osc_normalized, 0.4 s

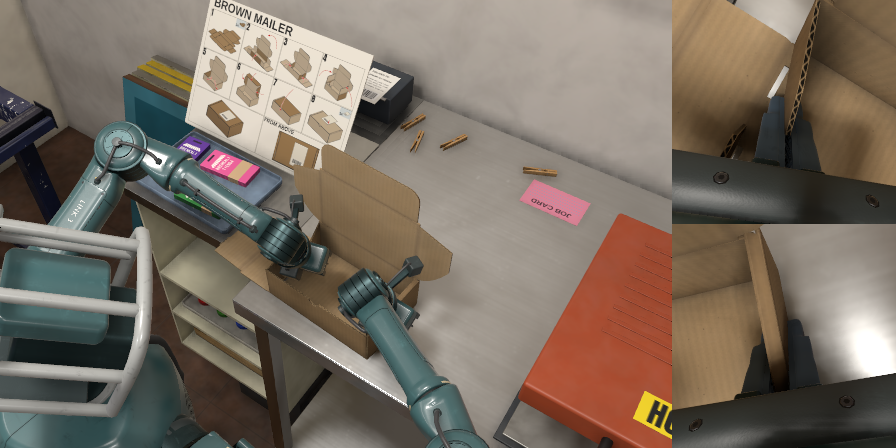R 495 -185 28, 50 1 -87, 2 -100 1, 8. L 493 20 18, 48 17 -86, 33 -94 0, 2. Base. Camera -92 -545 1041, 51 43 -75, 64 -76 0

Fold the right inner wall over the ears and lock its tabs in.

[0.000, -0.002, -0.020, -0.002, -0.005, 0.001, 0.89, 0.000, 0.000, 0.000, 0.000, 0.000, 0.000, 0.94, 0.000, 0.000, 0.000]
